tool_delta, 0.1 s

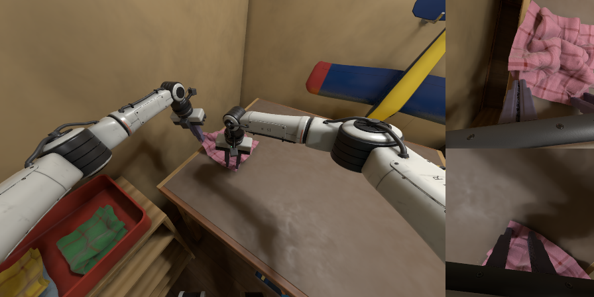R 43 517 413, 2 100 8, -98 0 21, 32. L -101 458 525, 24 95 20, 94 -18 -28, 3. Base. Head 0 45. Camera 1312, 0 71 71, 100 0 0

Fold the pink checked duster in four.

R500499504500500500482 L500500501500500500502 B500500500 E501500
